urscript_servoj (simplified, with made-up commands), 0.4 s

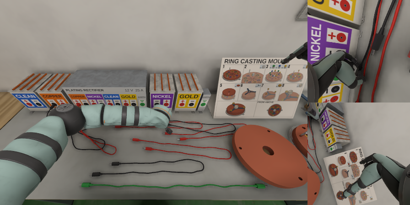R joints 112 110 -74 111 122 -86 28, 470 -410 343, 11 -27 -96, 93 36 0, 61, tips 13 -11 103, 13 89 104, 5 37 63. L joints 85 24 -83 88 63 -104 95, 564 14 -1, 15 44 -88, -95 30 0, 1, tips 14 -28 89, 16 -48 90, 5 -37 56. Torso joints 188. Base. Head 0 34. Camera 183 -2 508, 70 0 -72, 0 -100 0
right: servoj([1.9547, 1.9277, -1.2875, 1.9447, 2.1258, -1.5070, 0.4837])
right: rq_move(62)
right: set_thumb([0.013, -0.011, 0.103])
right: set_index([0.013, 0.089, 0.104])
right: set_middle([0.005, 0.037, 0.063])
left: servoj([1.4775, 0.4174, -1.4470, 1.5290, 1.1032, -1.8071, 1.6526])
left: rq_move(251)
left: set_thumb([0.014, -0.028, 0.089])
left: set_index([0.016, -0.048, 0.090])
left: set_middle([0.005, -0.037, 0.056])
set_torso([0.188])
set_base([0.000, 0.000, 0.0000])
set_head([0.0001, 0.6002])

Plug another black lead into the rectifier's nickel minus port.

right: servoj([1.9542, 1.9273, -1.2879, 1.9426, 2.1261, -1.5062, 0.4816])
right: rq_move(64)
right: set_thumb([0.013, -0.010, 0.103])
right: set_middle([0.005, 0.036, 0.063])
left: servoj([1.4831, 0.4208, -1.4418, 1.5358, 1.1162, -1.8178, 1.6525])
left: rq_move(255)
left: set_thumb([0.017, -0.046, 0.079])
left: set_index([0.019, -0.032, 0.080])
left: set_middle([0.005, -0.037, 0.054])
set_base([0.000, 0.000, -0.0003])
